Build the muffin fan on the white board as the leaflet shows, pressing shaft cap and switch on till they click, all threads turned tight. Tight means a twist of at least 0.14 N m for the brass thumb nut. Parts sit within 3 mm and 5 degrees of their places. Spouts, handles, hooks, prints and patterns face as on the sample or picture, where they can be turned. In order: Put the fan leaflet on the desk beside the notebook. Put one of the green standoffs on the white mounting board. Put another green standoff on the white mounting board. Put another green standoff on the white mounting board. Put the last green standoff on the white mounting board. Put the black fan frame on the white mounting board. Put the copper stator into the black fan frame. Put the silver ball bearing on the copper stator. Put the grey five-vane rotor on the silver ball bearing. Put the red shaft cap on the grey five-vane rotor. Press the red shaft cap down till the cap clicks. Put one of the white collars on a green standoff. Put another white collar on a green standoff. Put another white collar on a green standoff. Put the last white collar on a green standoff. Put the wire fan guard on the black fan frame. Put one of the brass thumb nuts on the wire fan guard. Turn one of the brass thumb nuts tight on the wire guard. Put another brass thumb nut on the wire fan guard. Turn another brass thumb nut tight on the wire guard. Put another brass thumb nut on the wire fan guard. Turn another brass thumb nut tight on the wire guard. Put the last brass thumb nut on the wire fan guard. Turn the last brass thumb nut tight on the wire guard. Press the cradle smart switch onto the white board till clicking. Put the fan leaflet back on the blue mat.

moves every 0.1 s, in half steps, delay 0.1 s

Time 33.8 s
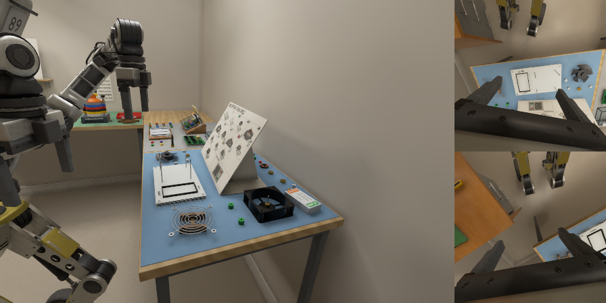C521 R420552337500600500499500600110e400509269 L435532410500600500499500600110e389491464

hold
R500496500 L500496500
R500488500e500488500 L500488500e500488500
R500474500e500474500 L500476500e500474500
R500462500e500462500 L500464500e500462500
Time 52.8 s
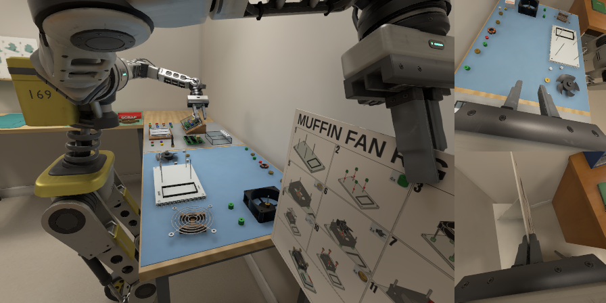C521 R549520293511588453404497472003e474485304 L469556518524573436407500464033e387499539

R461520397
R453518403
R442518409500500500500
R434518415499500503500
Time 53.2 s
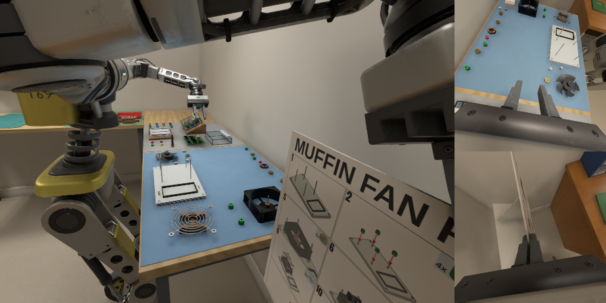C521 R539525268511588453404497472003e462497294 L469556518524573436407500464033e387499539

R423516421497498510500
R414514429494498513500
R407514440494498513500
R399512448495498515500
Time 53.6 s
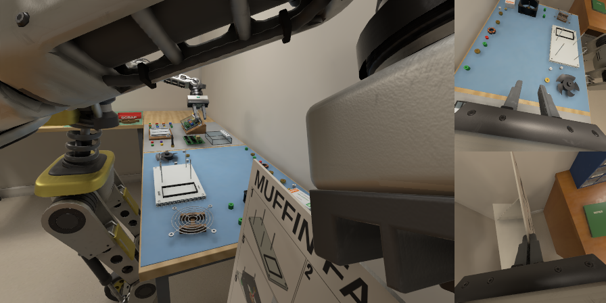C521 R525529254506587451405491471003e454506291 L469556518524573436407500464033e387499539

R395510453495498515500e435544487
R393510459494498513500e426528487
R392508461494498513500e418512488
R393508463495498515500e413502492
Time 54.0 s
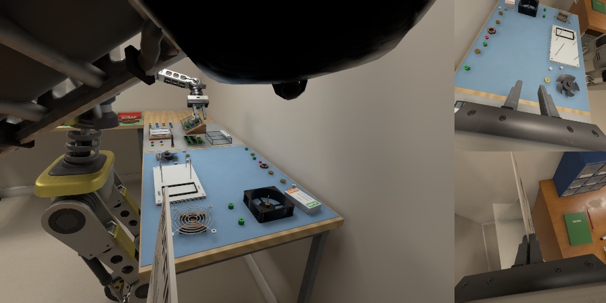C521 R502532243498585448407480470003e440516288 L469556518524573436407500464033e387499539

R393510463495498515500e410490495
R392510461495500515500e405476499
R392508461495500515500e407466505
R392508461495500515500e408456511
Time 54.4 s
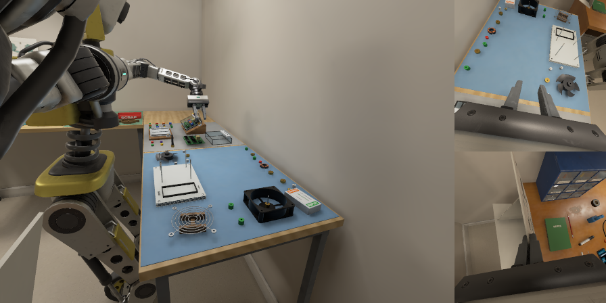C521 R479534235490583445410469469003e420514287 L469556518524573436407500464033e387499539

R392508461497498514500e414460517
R392508461497498514500
R395508462495498515500
R397514463495500515500
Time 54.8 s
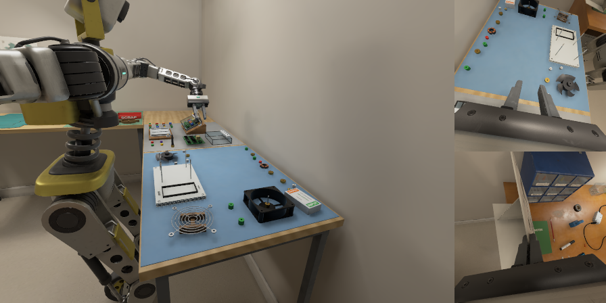C521 R456536227483580442414459469003e402507291 L469556518524573436407500464033e387498539

R412526468497500514500e456504520
R435542477498500512500e468516517 Le496506500
R463544489
R488540496
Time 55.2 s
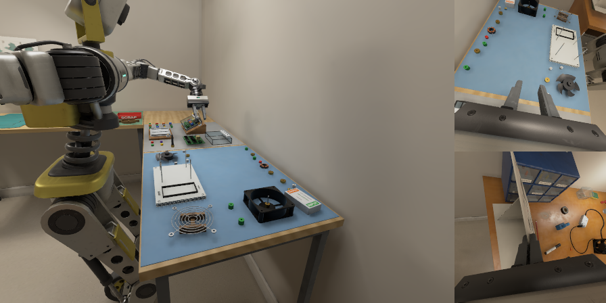C521 R437542221476576440419450469003e392508295 L469556518524573436407500464033e387500539

R498530501
R501518502
R501508502
R500504500
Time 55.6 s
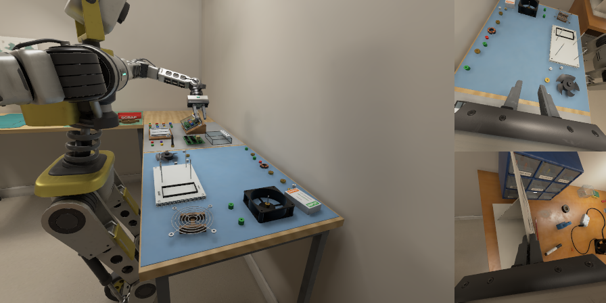C521 R435549220476576439419450470003e391510296 L469556518524573436407500464033e387499539

hold
hold
R500504500500500500537 L515500500503496501500
R501500504 L534504504503488503500
R509472522 L561516506504480505500
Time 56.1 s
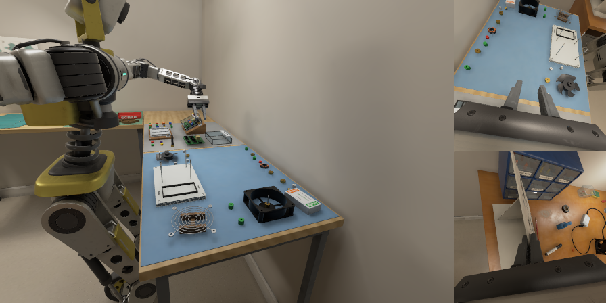C521 R435549220476576440419450470018e391510296 L470556518525574437407500463033e388499539

R518444545e493486503 L582528510507472506500
R533442560504496499500 L593536512507468508500
R547460565509492496500 L595538512507466508500e580492490
R566488568517484493500 L597540511507466506500e582496484
